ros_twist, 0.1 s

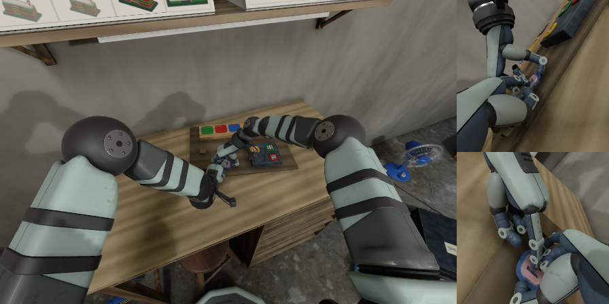R 576 -61 8, -11 1 -99, 17 98 -1, 27, tips 13 12 91, 13 65 91, 5 37 58, -8 34 52. L 528 -30 0, 33 -9 -94, -90 29 -34, 0, tips 27 -65 79, 25 -100 98, 5 -34 54, -8 -32 49. Base. Head -8 48. Camera 128 -11 590, 66 -9 -74, -14 -99 0

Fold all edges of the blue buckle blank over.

right_twist: {linear: {x: -0.001, y: -0.002, z: 0.007}, angular: {x: 0.00, y: 0.00, z: 0.00}}
right_gripper: {position: 0.009}
right_thumb: {thumb_x: 0.000, thumb_y: 0.000, thumb_z: 0.000}
right_index: {index_x: 0.000, index_y: 0.000, index_z: 0.000}
right_middle: {middle_x: 0.000, middle_y: 0.000, middle_z: -0.016}
right_ring: {ring_x: 0.000, ring_y: 0.000, ring_z: 0.000}
left_twist: {linear: {x: 0.000, y: 0.000, z: 0.000}, angular: {x: 0.00, y: 0.00, z: 0.00}}
left_gripper: {position: 0.000}
left_thumb: {thumb_x: 0.000, thumb_y: 0.000, thumb_z: 0.000}
left_index: {index_x: 0.001, index_y: 0.015, index_z: 0.003}
left_middle: {middle_x: 0.000, middle_y: 0.000, middle_z: 0.000}
left_ring: {ring_x: 0.000, ring_y: 0.000, ring_z: 0.000}
cmd_vel: {linear: {x: 0.000, y: 0.000}, angular: {z: 0.00}}
head: {pan: 0.00, tilt: 0.00}
